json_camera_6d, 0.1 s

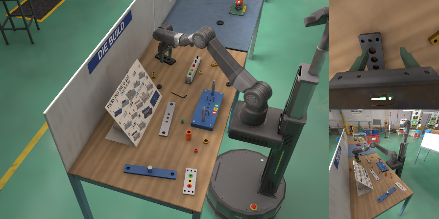R 9 -351 2349, 1 70 72, -65 55 -52, 76. Base. Camera 1493, -2 -70 -72
{"arm": {"position": [0.009, -0.351, 2.349], "rotation": [0.756, 0.464, -0.462, -0.654, 0.547, -0.522], "gripper": 0.076}, "base": [0.000, 0.000, 0.000]}

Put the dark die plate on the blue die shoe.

{"arm": {"position": [0.006, -0.368, 2.374], "rotation": [0.763, 0.460, -0.455, -0.647, 0.552, -0.526], "gripper": 0.076}, "base": [0.000, 0.000, 0.000]}
